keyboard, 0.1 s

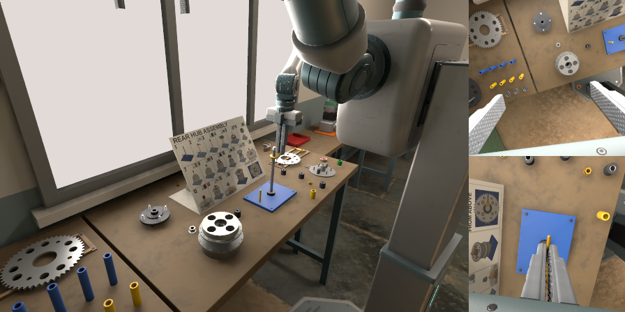R 185 393 956, -1 100 0, 75 1 -66, 4. L -164 -70 615, 0 100 0, 78 0 63, 128. Base. Camera 579, 0 40 92, 100 -1 0

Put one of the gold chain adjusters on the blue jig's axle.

R> f10 x4
